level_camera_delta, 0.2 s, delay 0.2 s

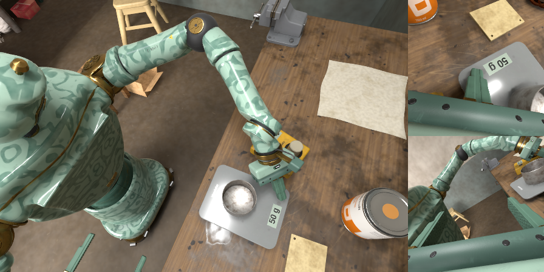R -235 521 -4, 36 7 93, 86 37 -36, 110. L 156 640 132, 28 74 -61, -91 0 -42, 0. Camera 674, -8 89 45, 100 9 0

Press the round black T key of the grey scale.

R500500500 L500482500500500500500
